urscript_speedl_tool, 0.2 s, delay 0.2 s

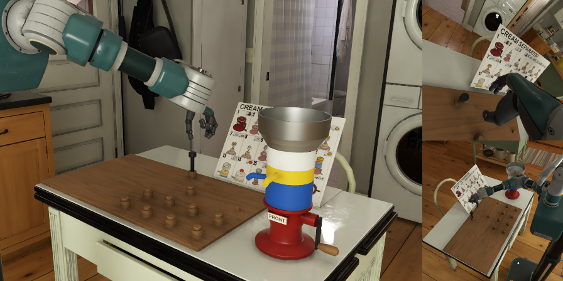R -32 375 1395, -1 100 -2, 89 2 46, 48, tips 15 15 124, 24 78 126, 6 78 126, -10 40 66, -22 39 60. Camera 1329, 0 27 96, 100 -2 0

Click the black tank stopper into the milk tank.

speedl(in_tool([0.074, 0.001, 0.082, -0.01, 0.01, -0.08]), a=5)
rq_move(127)
set_thumb([0.000, 0.000, 0.000])
set_index([0.000, 0.000, 0.000])
set_middle([0.000, 0.000, 0.000])
set_ring([0.000, 0.000, 0.000])
set_little([0.000, 0.000, 0.000])
